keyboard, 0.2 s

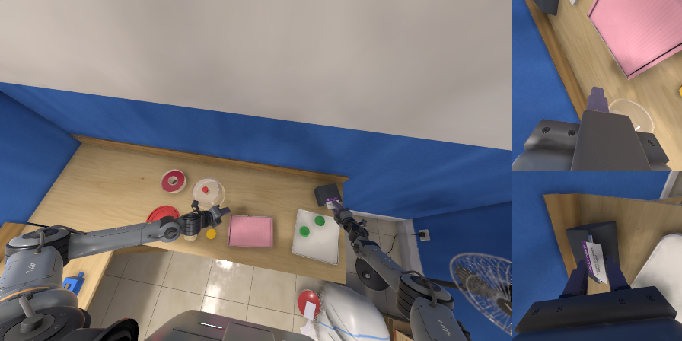R 445 962 210, -12 62 78, 9 79 -61, 35. L -141 837 161, 51 77 40, -64 64 -42, 0. Base. Head 10 66. Camera 1046, 0 91 41, 100 0 0

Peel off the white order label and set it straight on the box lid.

R> x35
